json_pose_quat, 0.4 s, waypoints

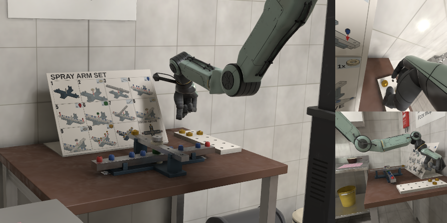R 764 -89 76, -1 1 -100, 68 -73 -1, 16, tips 22 32 129, 23 81 130, 8 53 89, -14 48 80. Base. Camera -860 998 487, 83 -52 -19, -53 -85 3
{"arm": {"position": [0.764, -0.089, 0.076], "rotation": [0.005, -0.931, -0.364, 0.003], "gripper": 0.016, "thumb": [0.022, 0.032, 0.129], "index": [0.023, 0.081, 0.130], "middle": [0.008, 0.053, 0.089], "ring": [-0.014, 0.048, 0.080]}, "base": [0.000, 0.000, 0.000]}

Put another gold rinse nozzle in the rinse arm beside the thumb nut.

{"arm": {"position": [0.775, -0.113, 0.065], "rotation": [0.003, -0.928, -0.372, -0.001], "thumb": [0.022, 0.031, 0.129], "index": [0.023, 0.082, 0.131], "middle": [0.008, 0.052, 0.089], "ring": [-0.014, 0.048, 0.079]}}
